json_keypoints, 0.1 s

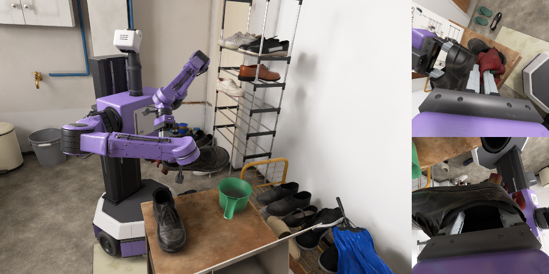R 432 -159 772, -55 57 -60, -71 -70 -1, 76. L 350 -153 793, 40 -45 -80, -81 24 -54, 11. Base. Camera 951 -834 1277, -46 77 -43, 84 54 6
{"right": {"points": [497.9, -228.2, 844.4, 466.0, -125.6, 772.4, 397.1, -193.2, 771.3]}, "left": {"points": [302.8, -98.7, 888.2, 338.0, -149.7, 784.3, 362.7, -157.0, 800.8]}, "base": [0.0, 0.0, 0.000]}

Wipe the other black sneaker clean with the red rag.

{"right": {"points": [498.5, -229.5, 843.4, 470.8, -119.1, 774.9, 390.1, -199.6, 772.6]}, "left": {"points": [355.5, -40.5, 891.5, 393.1, -91.3, 788.7, 414.2, -97.5, 802.8]}, "base": [0.2, 0.0, 0.000]}
